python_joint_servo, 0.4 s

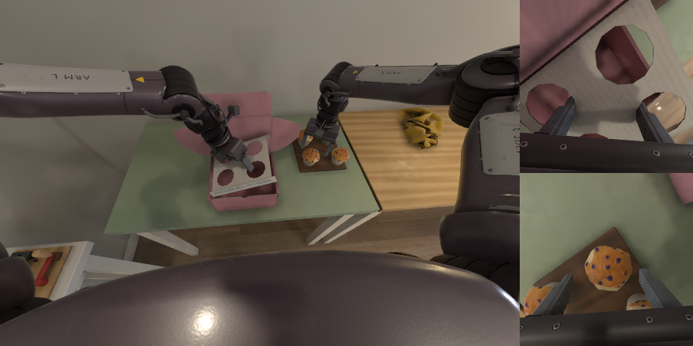R joints 104 34 -128 74 -65 23 -20, 564 -275 103, -6 3 -100, 51 86 0, 86. L joints 113 30 -117 108 -50 18 130, 461 23 186, 1 -33 -94, -66 -71 25, 75. Torso joints 798. Base. Head -6 57. Camera 127 -8 645, 53 -5 -84, -10 -100 0
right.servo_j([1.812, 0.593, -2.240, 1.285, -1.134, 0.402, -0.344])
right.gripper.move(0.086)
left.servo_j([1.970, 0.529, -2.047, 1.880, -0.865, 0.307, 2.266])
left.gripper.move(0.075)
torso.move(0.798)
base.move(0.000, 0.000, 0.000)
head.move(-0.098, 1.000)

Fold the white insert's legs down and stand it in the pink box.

right.servo_j([1.814, 0.592, -2.243, 1.285, -1.130, 0.405, -0.338])
left.servo_j([1.956, 0.520, -2.052, 1.863, -0.859, 0.303, 2.257])
left.gripper.move(0.065)
